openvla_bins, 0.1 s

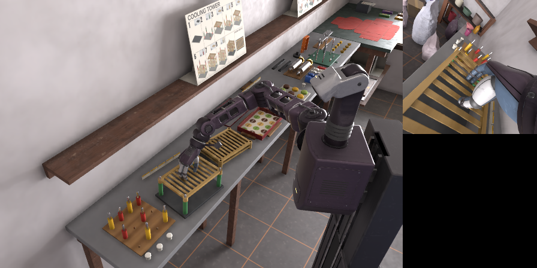R -46 157 1398, -2 80 60, -70 42 -58, 43, tips 12 12 104, 20 68 105, 5 68 105, -8 34 56, -18 33 49. Base. Camera 1090, 1 -79 -61

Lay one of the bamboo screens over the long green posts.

128 121 122 128 128 128 153 128 128 128 128 128 128 128 128 128 128 128 128 128 128 128 128 128 128
